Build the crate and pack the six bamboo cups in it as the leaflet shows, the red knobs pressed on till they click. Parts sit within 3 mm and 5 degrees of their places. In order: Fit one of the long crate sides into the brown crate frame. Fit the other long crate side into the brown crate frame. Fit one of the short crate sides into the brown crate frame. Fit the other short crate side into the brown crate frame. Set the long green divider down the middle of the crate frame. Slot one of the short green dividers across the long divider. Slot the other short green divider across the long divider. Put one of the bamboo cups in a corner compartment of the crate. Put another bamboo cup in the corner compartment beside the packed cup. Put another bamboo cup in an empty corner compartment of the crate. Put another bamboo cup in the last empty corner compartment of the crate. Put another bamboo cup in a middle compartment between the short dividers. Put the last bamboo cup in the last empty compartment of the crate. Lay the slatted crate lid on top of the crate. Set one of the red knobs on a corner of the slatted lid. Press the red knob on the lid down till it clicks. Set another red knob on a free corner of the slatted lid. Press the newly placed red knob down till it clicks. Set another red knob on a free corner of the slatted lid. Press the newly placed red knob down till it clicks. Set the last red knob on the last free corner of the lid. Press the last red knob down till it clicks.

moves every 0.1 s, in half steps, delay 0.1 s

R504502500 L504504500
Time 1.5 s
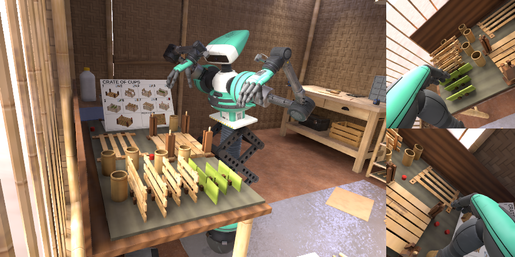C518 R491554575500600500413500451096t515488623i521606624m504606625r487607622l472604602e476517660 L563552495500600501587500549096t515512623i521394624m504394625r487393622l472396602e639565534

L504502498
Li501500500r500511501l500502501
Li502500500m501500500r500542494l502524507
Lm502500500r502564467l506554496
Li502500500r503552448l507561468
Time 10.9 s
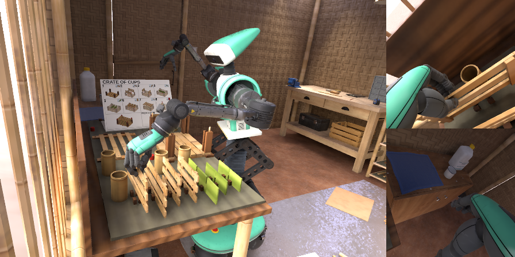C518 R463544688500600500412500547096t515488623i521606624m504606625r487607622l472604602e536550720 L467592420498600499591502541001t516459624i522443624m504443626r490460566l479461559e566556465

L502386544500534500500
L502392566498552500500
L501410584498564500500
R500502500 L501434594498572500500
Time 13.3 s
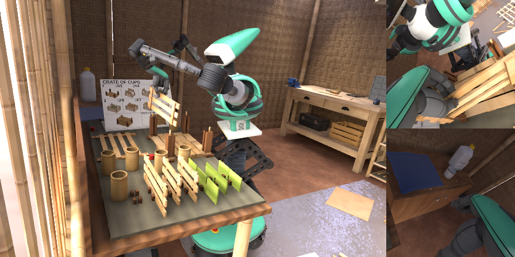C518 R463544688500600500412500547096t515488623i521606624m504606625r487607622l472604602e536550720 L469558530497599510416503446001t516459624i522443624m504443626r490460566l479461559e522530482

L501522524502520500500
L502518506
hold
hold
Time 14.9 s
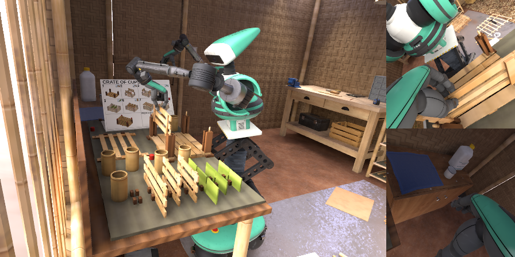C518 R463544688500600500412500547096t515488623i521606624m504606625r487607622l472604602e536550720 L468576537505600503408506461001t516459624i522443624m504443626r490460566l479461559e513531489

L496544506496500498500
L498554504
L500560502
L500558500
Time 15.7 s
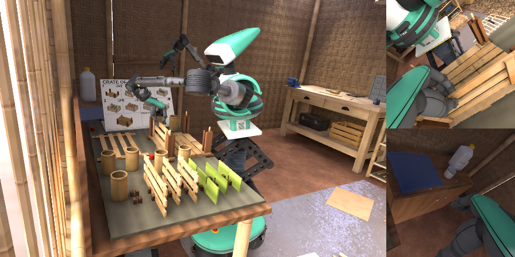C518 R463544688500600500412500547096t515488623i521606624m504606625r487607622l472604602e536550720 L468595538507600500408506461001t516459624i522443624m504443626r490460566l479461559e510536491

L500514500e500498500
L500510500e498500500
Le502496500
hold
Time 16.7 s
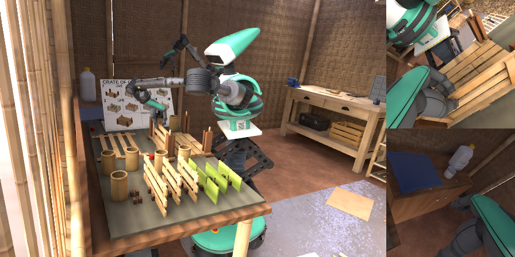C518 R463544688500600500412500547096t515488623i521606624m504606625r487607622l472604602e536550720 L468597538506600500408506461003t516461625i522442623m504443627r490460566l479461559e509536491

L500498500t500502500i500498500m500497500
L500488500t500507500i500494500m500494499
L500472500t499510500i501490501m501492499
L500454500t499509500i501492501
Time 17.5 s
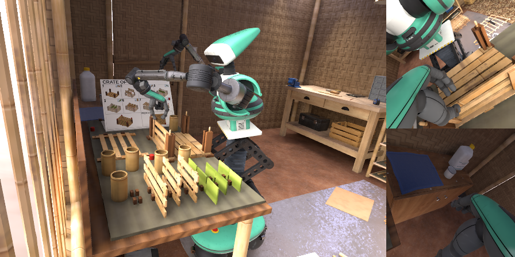C518 R463544688500600500412500547096t515488623i521606624m504606625r487607622l472604602e536550720 L467586538506600500408506461024t515472624i523431625m506433625r490460566l479461559e511532492

hold
L500502500
hold
hold
B494505506
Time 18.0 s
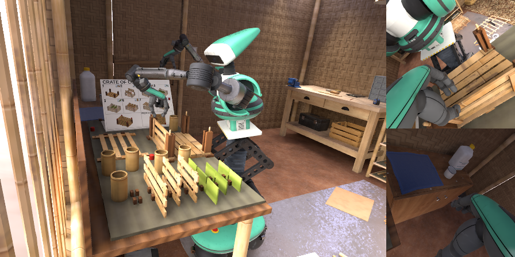C518 R463544688500600500412500547096t515488623i521606624m504606625r487607622l472604602e536550720 L467584538507600500408506461023t515472624i524434626m506433626r490460566l479461559e511531492

B484512516
B473520527
B465525535
B460529540
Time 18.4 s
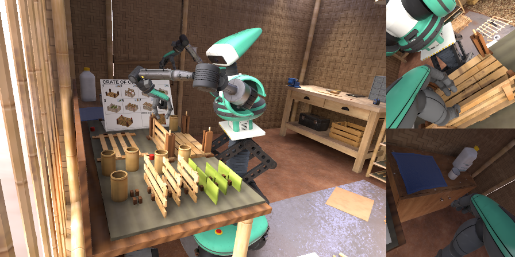C518 R464545681501600499410501543096t515488623i521606624m504606625r487607622l472604602e537550715 L475584531507600500410506458023t515472624i524434626m506433626r490460566l479461559e521531486

B460529541
B463526538
B470521531
B480515521
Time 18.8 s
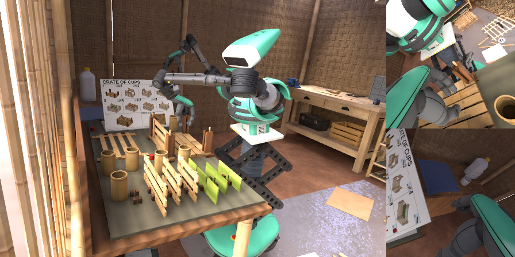C518 R475544657500600500405500532096t515488623i521606624m504606625r487607622l472604602e541550701 L503583509506600501415506447023t515472624i524434626m506433626r490460566l479461559e552531471

B491507510
hold
hold
hold
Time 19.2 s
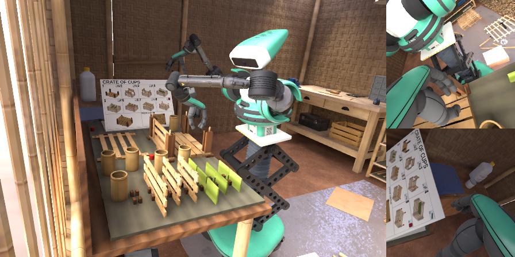C518 R479544650500600500404500529096t515488623i521606624m504606625r487607622l472604602e543550696 L512583504506600502417506444023t515472624i524434626m506433626r490460566l479461559e563531467

hold
hold
R504496500 L502496500
R502484502e500478500 L500482502e504474506
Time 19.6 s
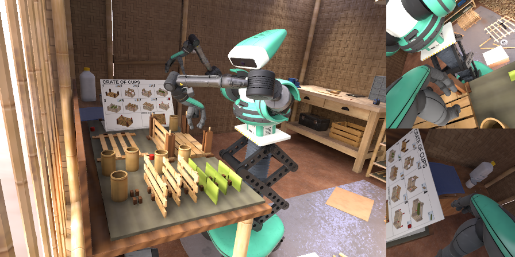C518 R478544650500600500404500529096t515488623i521606624m504606625r487607622l472604602e543550696 L511583504506600501417506444023t515472624i524434626m506433626r490460566l479461559e563531467

R502466502e504458500 L500464502500500502500e509454512
R504452502500500502500e504446500 L502450500e509442514
R504456500e500450498 L504456500e503452514
R498466498e498456498 L502468500500500498500e501462512
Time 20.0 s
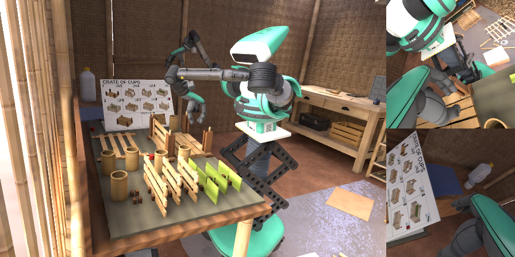C518 R478537651500600500404500529096t515488623i521606624m504606625r487607622l472604602e543543696 L511576504505600501417505444023t515472624i524434626m506433626r490460566l479461559e564523469

R494484498e504464500 L498486500e499472510
R494500498500500498500e504478502 L496502498e498484506
Re500490500 Le498494500
R500504500e496498498 L500504500
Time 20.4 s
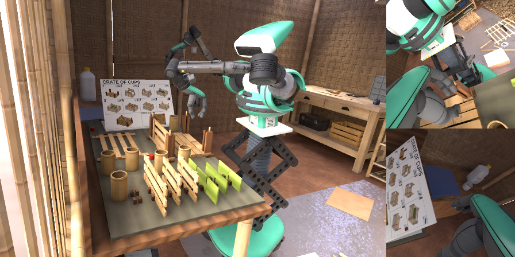C518 R478532650500600500404500529096t515488623i521606624m504606625r487607622l472604602e545536696 L511572504506600501417506444023t515472624i524434626m506433626r490460566l479461559e564518471

Re496500498
Re496498498
hold
hold
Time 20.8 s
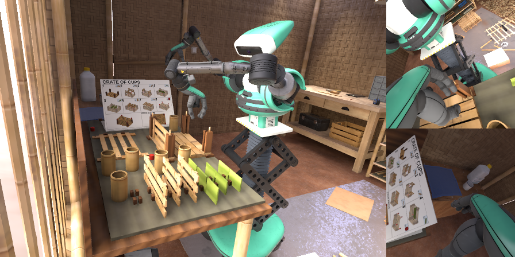C518 R478533650500600500404500529096t515488623i521606624m504606625r487607622l472604602e545537696 L511572504506600501417506444023t515472624i524434626m506433626r490460566l479461559e564518471

B501496500
B502485500
B503473501
B503467501
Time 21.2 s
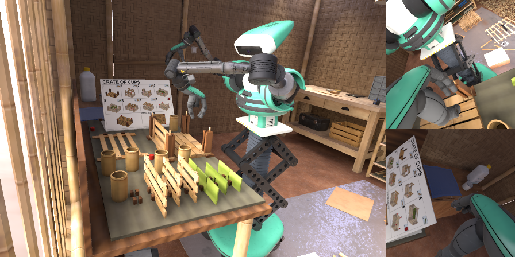C518 R477532651500600500404500529096t515488623i521606624m504606625r487607622l472604602e544536698 L511572505506600502417506444023t515472624i524434626m506433626r490460566l479461559e563518473

B502472500
B501485500
hold
hold
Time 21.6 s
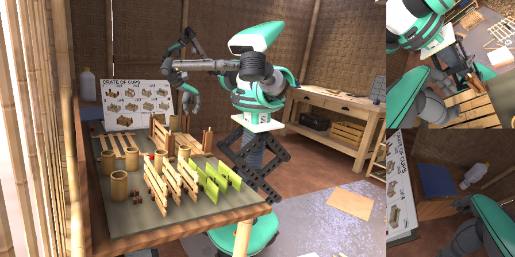C518 R471534665501600499404501529096t515488623i521606624m504606625r487607622l472604602e539536709 L505572519507600500417506444023t515472624i524434626m506433626r490460566l479461559e559518483

hold
hold
hold
hold
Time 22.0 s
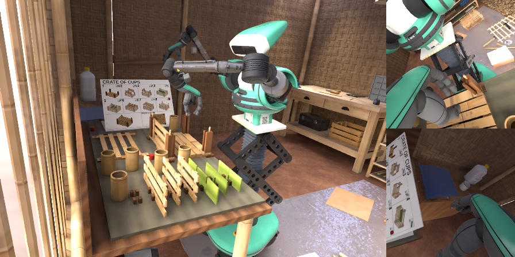C518 R473532661500600500404500528096t515488623i521606624m504606625r487607622l472604602e539536708 L506572515506600502418506444023t515472624i524434626m506433626r490460566l479461559e559518482

hold
hold
hold
hold
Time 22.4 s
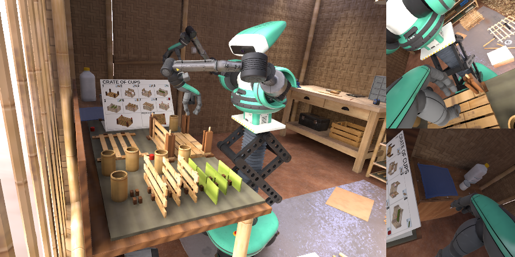C518 R472532662500600500404500528096t515488623i521606624m504606625r487607622l472604602e539536708 L506572516506600501417506444023t515472624i524434626m506433626r490460566l479461559e559518483

L495504490498488500500
L491508476498472498500
L484512457498452498500
L477516443498438498500
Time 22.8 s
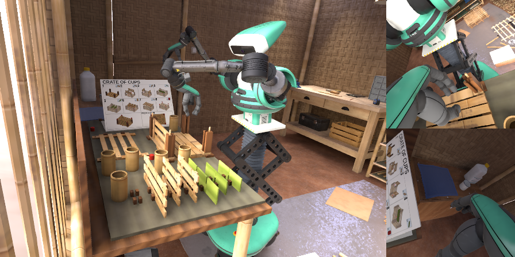C518 R472533662500600500404500528096t515488623i521606624m504606625r487607622l472604602e539536708 L505572514507600501423506437023t515472624i524434626m506433626r490460566l479461559e560518482

L474516435498432496500
L474516435498430496500
L474518435498428496500
L474516433498428496500
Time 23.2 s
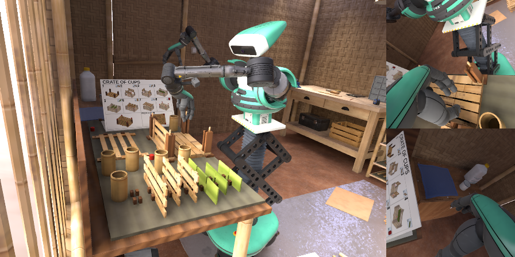C518 R472532662500600500404500528096t515488623i521606624m504606625r487607622l472604602e539536708 L500575501509600503461506408023t515472624i524434626m506433626r490460566l479461559e564521477

L474516433498428496500
L474516433498428496500
L474518435500428496500
L474516435500428496500
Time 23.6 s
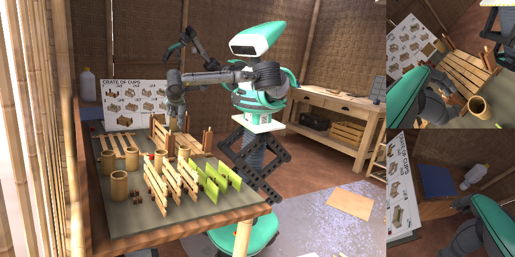C518 R472532662500600500404500528096t515488623i521606624m504606625r487607622l472604602e539536708 L495579487510599506513505401023t515472624i524434626m506433626r490460566l479461559e570524473

L474516435502428496500
L474516433502428498500
L474518433502428498500
L474516433502430498500
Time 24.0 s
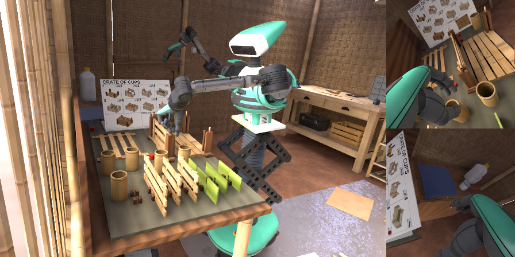C518 R472532662500600500404500528096t515488623i521606624m504606625r487607622l472604602e539536708 L489582473509599512561504421023t515472624i524434626m506433626r490460566l479461559e575526470

L476516435502430498500
L476518435502428498500
L475518437502428498500
L474516435504428500500
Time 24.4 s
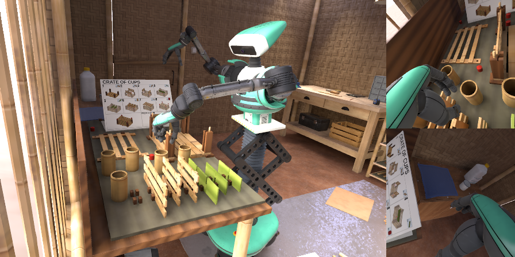C518 R472532662500600500404500528096t515488623i521606624m504606625r487607622l472604602e539536708 L484585460504598518592504462023t515472624i524434626m506433626r490460566l479461559e580526468

L476516435504428500500e502480504
L477518437502430500500e495472510
L477520443502434500500e485474513
L479524451502442502500e481480513
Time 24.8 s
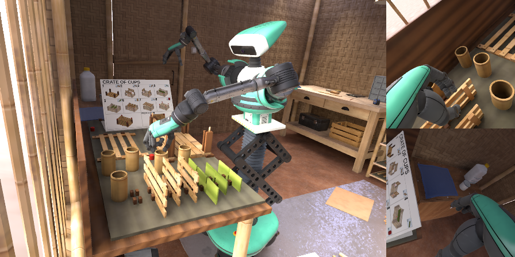C518 R472532662500600500404500528096t515488623i521606624m504606625r487607622l472604602e539536708 L478588446494598521599503513023t515472624i524434626m506433626r490460566l479461559e580523469

L486528469500462502500e484494507
L493528486498482500500e492502502
L498520498
hold
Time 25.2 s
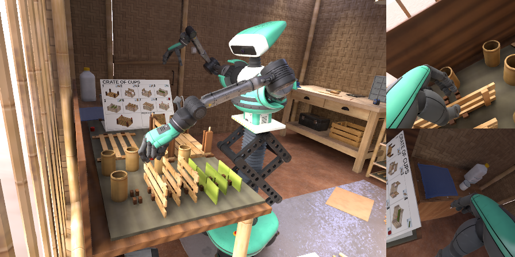C518 R472533662500600500404500528096t515488623i521606624m504606625r487607622l472604602e539536708 L475593438488597519591503542023t515472624i524434626m506433626r490460566l479461559e577523470

L500502502
hold
L500504500
L500512500
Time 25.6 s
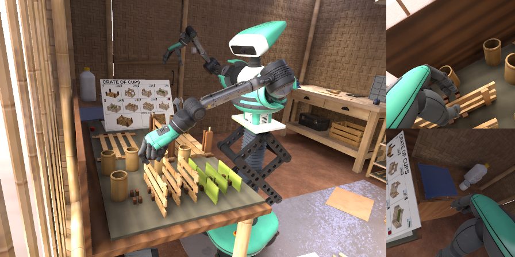C518 R472532662500600500404500528096t515488623i521606624m504606625r487607622l472604602e539536708 L475594438488598518591504542023t515472624i524434626m506433626r490460566l479461559e577523470

L500522500
L500530500
L500534498
L502532500
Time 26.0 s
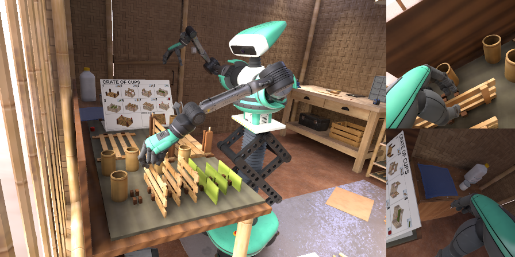C518 R472532662500600500404500528096t515488623i521606624m504606625r487607622l472604602e539536708 L475598438488598518591504542023t515472624i524434626m506433626r490460566l479461559e576524470

L502526500
hold
hold
hold
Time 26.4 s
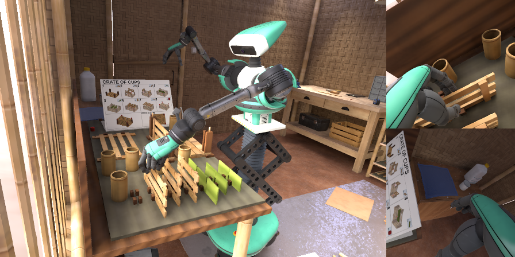C518 R472532662500600500404500528096t515488623i521606624m504606625r487607622l472604602e539536708 L475602438488598518591503542023t515472624i524434626m506433626r490460566l479461559e576527470

L500502500
Lt501494500i497504500m498505500
Lt500493501i498508498m498504501
Lt500492501i498508498m498504501
Lt501491499i499508497m499504500
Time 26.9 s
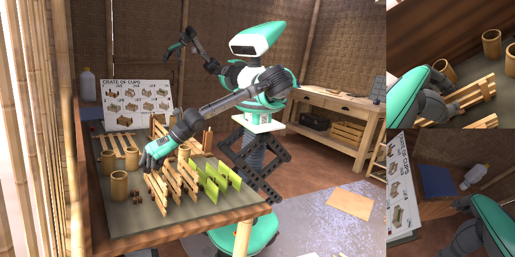C518 R472532662500600500404500528096t515488623i521606624m504606625r487607622l472604602e539536708 L475602438488598518591504542014t515467625i522440625m505437626r490460566l479461559e576527470

Lt501491498i499508497m499505500
Li500508497m500505500
Lt501490498i500508497m500505499
Lt501487497m500504499
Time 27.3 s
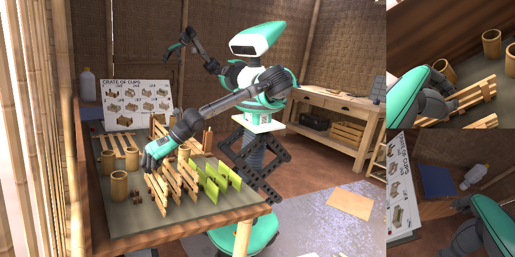C518 R472532662500600500404500528096t515488623i521606624m504606625r487607622l472604602e539536708 L475602438488598518591503542003t516462624i521445623m504442626r490460566l479461559e576527470

Lt501485496i499507497
Lt501483494m500504498
Lt500484494m501507497
Lt500485494
hold
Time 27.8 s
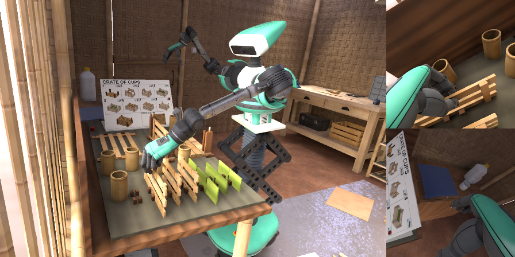C518 R472532662500600500404500528096t515488623i521606624m504606625r487607622l472604602e539536708 L475602438488598518591503542001t516459625i521444623m504443626r490460566l479461559e576527470

L500500500
L500492500
L500484500
L500478500
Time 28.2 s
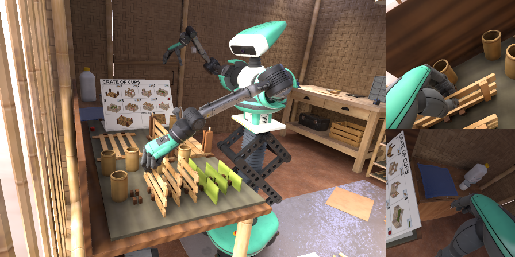C518 R472532662500600500404500528096t515488623i521606624m504606625r487607622l472604602e539536708 L475601438488598518591504542001t516460624i521444623m504443626r490460566l479461559e576527470

L500470500
L502448502
L502424508
L507398524e525438513
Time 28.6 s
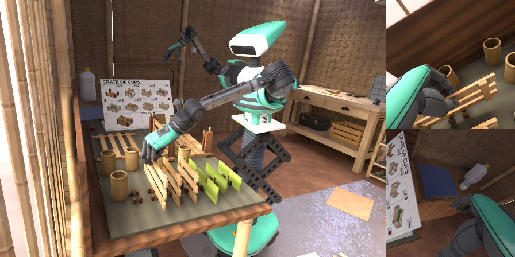C518 R472532662500600500404500528096t515488623i521606624m504606625r487607622l472604602e539536708 L475592439488598518591504542001t516460624i521444623m504443626r490460566l479461559e577523470

L512384543e531422520
L520390569498500498500e545418526
L525406589e548418531
L532430606498500498500e552428533
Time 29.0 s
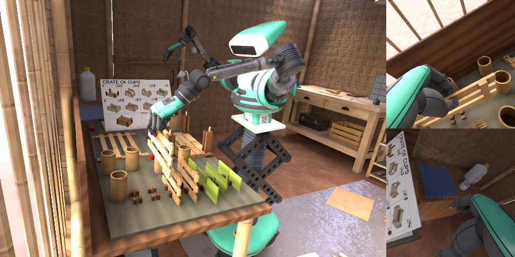C518 R472532662500600500404500528096t515488623i521606624m504606625r487607622l472604602e539536708 L478570449488598518591504542001t516460624i521444623m504443626r490460566l479461559e584509474

L535446618498500498500e556444529
L539468626498500496500e553464519
L537480630498502496500e545472516
L537490632498502498500e536484508
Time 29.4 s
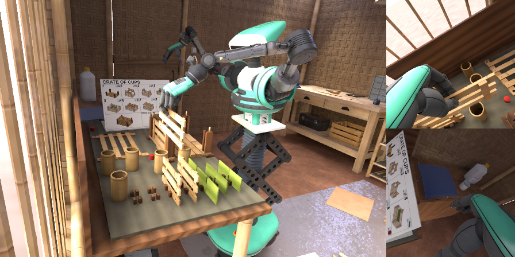C518 R472532662500600500404500528096t515488623i521606624m504606625r487607622l472604602e539537708 L486559473488598516590504542001t516460624i521444623m504443626r490460566l479461559e596497479

L537498634498500498500e526492505
L537500634498500498500e514494505
L537502632498502496500e502494506
L537502632498502496500e492492506
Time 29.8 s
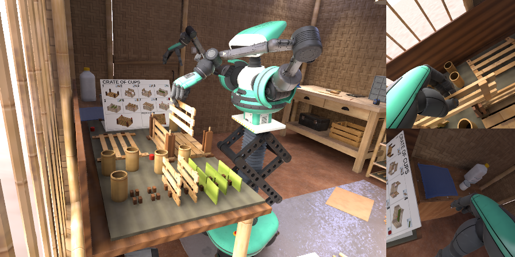C518 R472532662500600500404500528096t515488623i521606624m504606625r487607622l472604602e539536708 L493558501490599514591504542001t516460624i521444623m504443626r490460566l479461559e601494481

L537504632498500498500e480492509
L539504630498500498500e467490512
L539502630e453496511
L537502630498500498500e437498513
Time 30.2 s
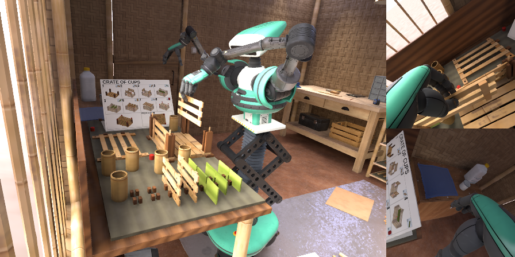C518 R472532662500600500404500528096t515488623i521606624m504606625r487607622l472604602e539536708 L501558529491599511591504542001t516460624i521444623m504443626r490460566l479461559e597492483

L535504626e423500522
L530508611500500496500e423500526
L525512591500502496500e431502526
L517520557e447512515
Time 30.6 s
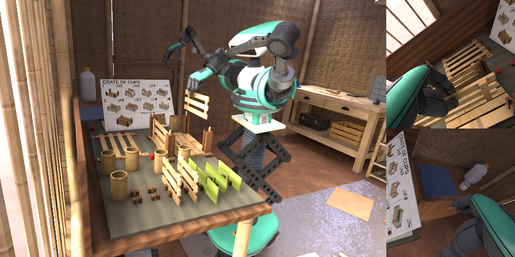C518 R472532662500600500404500528096t515488623i521606624m504606625r487607622l472604602e539536708 L508559553492599509591503542001t516460624i521444623m504443626r490460566l479461559e582491488

L507524526e464520500
L502518506e482516493
L500508500
hold
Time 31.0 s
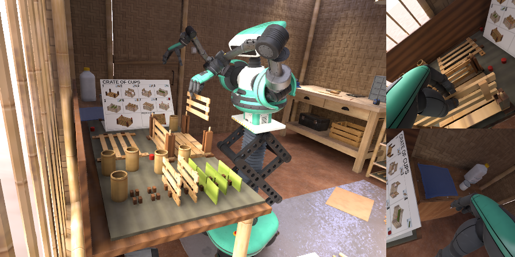C518 R472532662500600500404500528096t515488623i521606624m504606625r487607622l472604602e539536708 L510562559493599509591503541001t516460624i521444623m504443626r490460566l479461559e573494490

hold
L498522500498500494500e480516499
L496542498495498490500e454542493
L496550498496498492500e449552489
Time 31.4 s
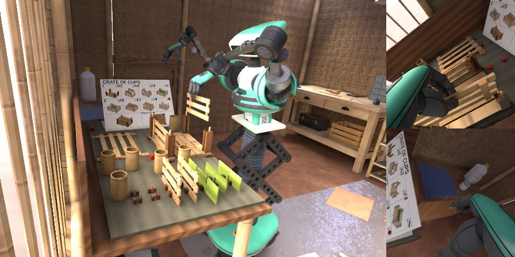C518 R473532662500600500404500528096t515488623i521606624m504606625r487607622l472604602e539536708 L510565559495600508591501541001t516460624i521444623m504443626r490460566l479461559e572496489

L498544500e465542490
L500534502e480528493
L502524502502500502500e490518495
L502520500506500504500
